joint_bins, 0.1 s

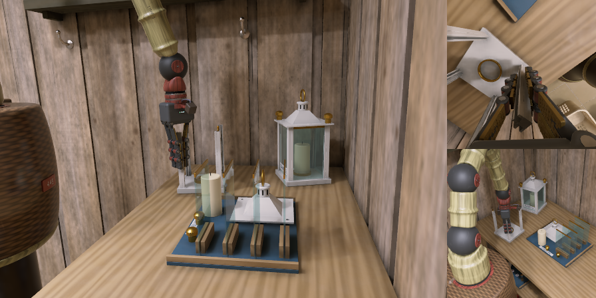R joints -25 27 36 97 0 19 -104, 495 222 100, 1 0 -100, -77 -64 -1, 14. Torso joints 411. Base. Camera 635 -793 365, -1 97 -22, 100 0 -4

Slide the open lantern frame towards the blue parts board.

128 128 128 128 129 128 126 1 128 128 128 128
